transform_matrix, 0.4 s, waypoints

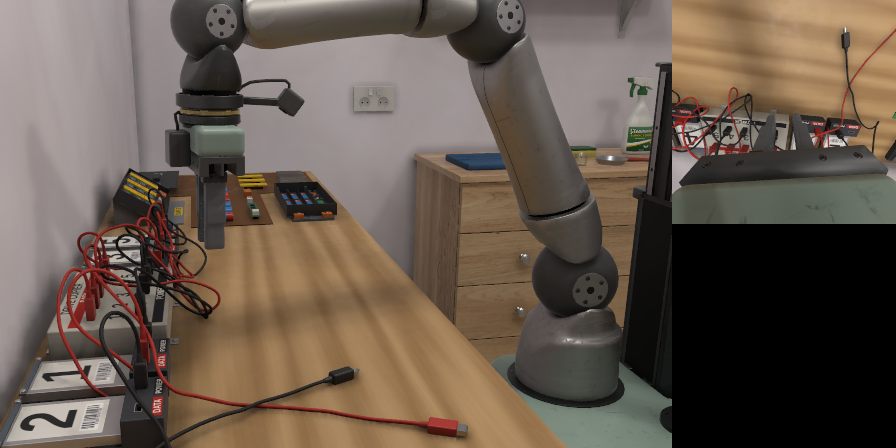R 546 121 134, 3 1 -100, -22 98 0, 24. Camera 538 867 335, -17 -95 -25, -99 17 0
matrix: -0.975 -0.219 0.033 0.546 -0.218 0.976 0.010 0.121 -0.034 0.003 -0.999 0.134; gripper: 0.024

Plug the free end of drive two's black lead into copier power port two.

matrix: -0.870 -0.324 -0.371 0.493 -0.299 0.946 -0.125 0.201 0.392 0.003 -0.920 0.095
